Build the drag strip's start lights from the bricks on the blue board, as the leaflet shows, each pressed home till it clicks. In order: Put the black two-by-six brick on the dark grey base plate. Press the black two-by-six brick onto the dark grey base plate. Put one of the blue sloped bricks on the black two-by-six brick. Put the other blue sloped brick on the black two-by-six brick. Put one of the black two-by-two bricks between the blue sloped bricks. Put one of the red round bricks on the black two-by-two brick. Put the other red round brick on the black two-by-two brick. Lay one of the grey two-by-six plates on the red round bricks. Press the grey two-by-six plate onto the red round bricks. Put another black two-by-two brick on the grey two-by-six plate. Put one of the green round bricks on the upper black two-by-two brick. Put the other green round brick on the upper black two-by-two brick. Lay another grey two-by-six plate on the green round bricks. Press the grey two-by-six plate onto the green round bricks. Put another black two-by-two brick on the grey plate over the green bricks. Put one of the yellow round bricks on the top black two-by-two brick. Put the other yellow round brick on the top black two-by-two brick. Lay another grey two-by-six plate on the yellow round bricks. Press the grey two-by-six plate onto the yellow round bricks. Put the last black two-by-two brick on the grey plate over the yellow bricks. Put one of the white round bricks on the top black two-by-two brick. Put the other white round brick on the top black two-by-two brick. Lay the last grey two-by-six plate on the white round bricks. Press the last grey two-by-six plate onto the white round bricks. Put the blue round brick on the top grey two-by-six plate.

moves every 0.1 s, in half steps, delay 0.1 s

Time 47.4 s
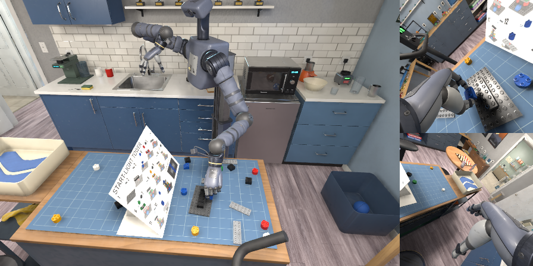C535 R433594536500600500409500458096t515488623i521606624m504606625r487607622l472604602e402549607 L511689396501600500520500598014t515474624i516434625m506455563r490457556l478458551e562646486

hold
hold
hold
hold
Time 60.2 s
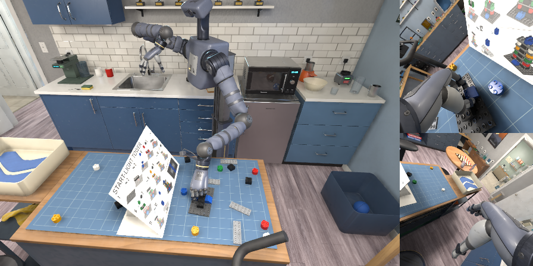C535 R433594537500600500409500458096t515488623i521606624m504606625r487607622l472604602e402549607 L496696399502600499527500596014t517473624i516433625m507455562r489457556l478458551e559644480

hold
hold
Lt501464485i506537482
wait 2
L502510499
L502518499
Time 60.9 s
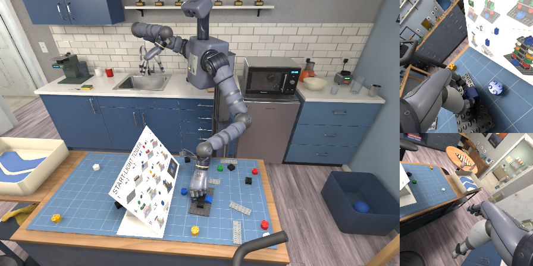C535 R433594537500600500409500458096t515488623i521606624m504606625r487607622l472604602e402549607 L496696399502600499526500596014t517473624i515434625m507455562r489457556l478458551e559644480

L502524499
L502530496
L502528496
L503524497t503463484i507535483
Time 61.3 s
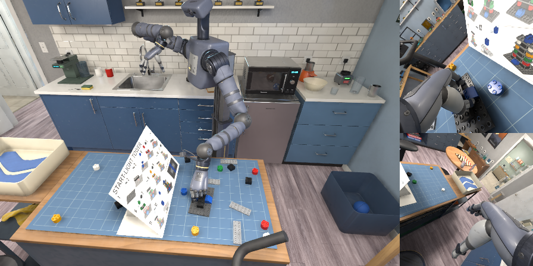C535 R433594537500600499409500458096t515488623i521606624m504606625r487607622l472604602e402549607 L496697399501600499527501596014t517474624i515434625m507455562r489457556l478458551e558644480

L502516499
L503508500t502471489i505527489
L503506500t500490498i501510498
Lt500501500i500499500
